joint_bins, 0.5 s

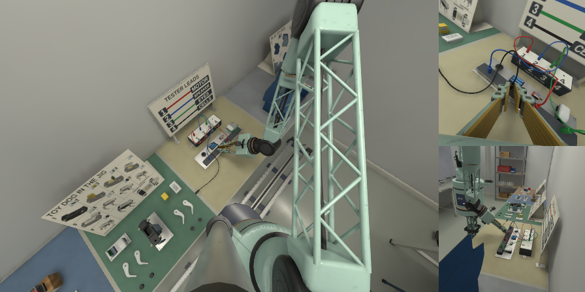R joints -35 70 137 -56 -57 -43, 312 488 67, -26 66 -70, 86 49 15, 12. Torso joints 335. Base. Head 42 66. Camera 24 249 941, 30 27 -91, 67 -74 0

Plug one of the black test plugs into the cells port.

128 129 128 129 128 127 0 128 128 128 128 128 128
